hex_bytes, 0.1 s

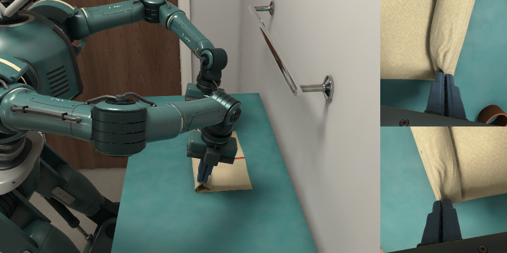R 13 636 819, -23 97 9, 97 23 0, 2. L 7 636 1072, -22 97 -7, -97 -22 -1, 2. Base. Camera 679, -1 51 86, 100 3 0

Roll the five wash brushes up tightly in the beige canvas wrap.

80086481286C80380FFF080379680E7938007F8FFB800800800
